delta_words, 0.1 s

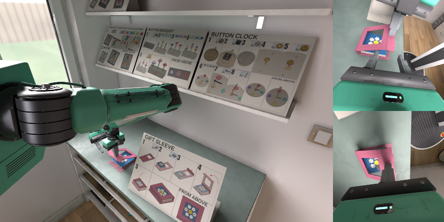R -286 694 765, -1 100 1, -64 -1 -77, 0. L -357 704 825, 59 56 -58, -65 -11 -76, 56. Base. Camera 786, 0 48 88, 100 0 0

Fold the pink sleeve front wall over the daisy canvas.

R left 4 down 13 near 4 tipaway 0 L right 15 up 7 near 17 tipnear 3 tipleft 2 B500500500
